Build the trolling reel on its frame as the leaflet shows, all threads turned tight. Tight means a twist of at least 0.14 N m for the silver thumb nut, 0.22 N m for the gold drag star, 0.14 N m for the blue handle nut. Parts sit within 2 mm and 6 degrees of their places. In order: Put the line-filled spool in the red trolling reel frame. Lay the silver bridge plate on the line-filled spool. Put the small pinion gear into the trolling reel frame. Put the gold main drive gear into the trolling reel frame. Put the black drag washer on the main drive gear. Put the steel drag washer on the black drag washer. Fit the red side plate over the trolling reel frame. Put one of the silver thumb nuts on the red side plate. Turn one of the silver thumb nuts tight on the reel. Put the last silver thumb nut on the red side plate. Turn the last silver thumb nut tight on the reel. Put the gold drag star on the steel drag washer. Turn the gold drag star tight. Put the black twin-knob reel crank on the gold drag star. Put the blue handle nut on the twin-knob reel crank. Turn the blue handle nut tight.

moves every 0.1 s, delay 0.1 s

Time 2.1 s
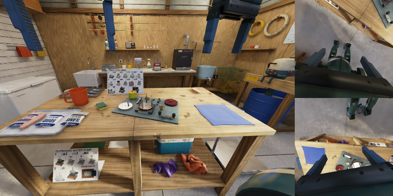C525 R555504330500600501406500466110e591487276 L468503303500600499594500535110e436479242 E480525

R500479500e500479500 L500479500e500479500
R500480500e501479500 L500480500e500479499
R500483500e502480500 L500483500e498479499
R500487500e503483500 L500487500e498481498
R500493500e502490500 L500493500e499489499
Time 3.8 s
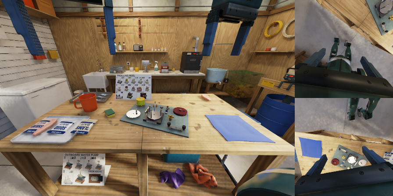C525 R555505330500600501406500466110e590486280 L468505303500600499594500535110e433478243 E480525

B558504539
B552503535
B543502529
B531501521
B516501511
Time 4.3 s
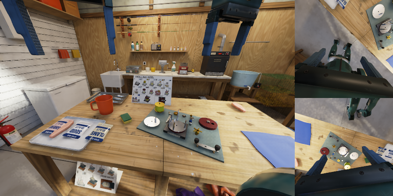C525 R555505330500600500406500466110e592486277 L468505303500600499594500535110e435477242 E480525

hold
hold
B500500500
B503500502
B505500503
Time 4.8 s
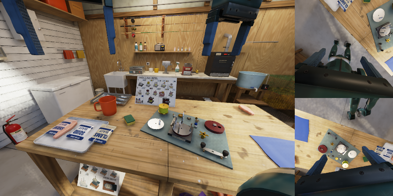C525 R555505330500600501406500466110e592486277 L468505303500600500594500535110e435478242 E480525

B506500503
B506500504
B507500504
B507500505
B508500505
